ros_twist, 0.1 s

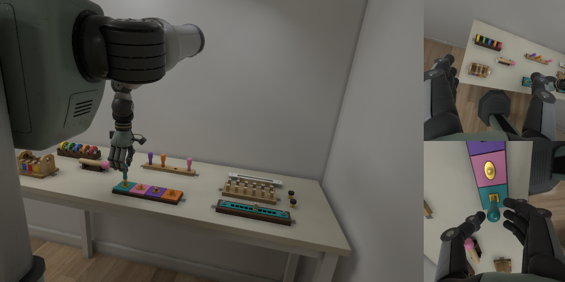R 436 -39 111, 1 0 -100, -99 17 -1, 31, tips 0 -25 145, 23 23 146, 0 24 147, -23 23 147. L 432 384 439, 62 -18 -77, 2 -97 25, 126, tips 0 76 145, 23 -74 147, 0 -74 147, -23 -74 147. Base. Camera -411 -427 520, 95 6 -30, 9 -99 9

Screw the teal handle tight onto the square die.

right_twist: {linear: {x: 0.002, y: 0.009, z: 0.005}, angular: {x: -0.02, y: 0.00, z: 2.11}}
right_gripper: {position: 0.031}
right_thumb: {thumb_x: 0.000, thumb_y: 0.000, thumb_z: 0.000}
right_index: {index_x: 0.000, index_y: 0.000, index_z: 0.000}
right_middle: {middle_x: 0.000, middle_y: 0.000, middle_z: 0.000}
right_ring: {ring_x: 0.000, ring_y: 0.000, ring_z: 0.000}
left_twist: {linear: {x: 0.000, y: 0.000, z: 0.000}, angular: {x: 0.00, y: 0.00, z: 0.00}}
left_gripper: {position: 0.126}
left_thumb: {thumb_x: 0.000, thumb_y: 0.000, thumb_z: 0.000}
left_index: {index_x: 0.000, index_y: 0.000, index_z: 0.000}
left_middle: {middle_x: 0.000, middle_y: 0.000, middle_z: 0.000}
left_ring: {ring_x: 0.000, ring_y: 0.000, ring_z: 0.000}
cmd_vel: {linear: {x: 0.000, y: 0.000}, angular: {z: 0.00}}
